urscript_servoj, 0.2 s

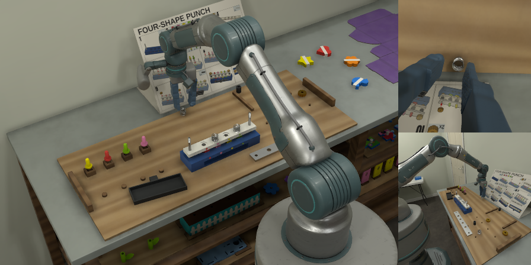R joints 9 54 68 0 58 16, 718 -106 51, 1 0 -100, 41 91 0, 33. Torso joints 191. Base. Camera -482 761 1174, 60 -47 -65, -64 -77 -4
servoj([0.1525, 0.9357, 1.1878, -0.0010, 1.0066, 0.2748])
rq_move(163)
set_torso([0.191])
set_base([0.000, 0.000, 0.0000])

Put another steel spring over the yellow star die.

servoj([0.1528, 0.9601, 1.1901, -0.0011, 0.9803, 0.2746])
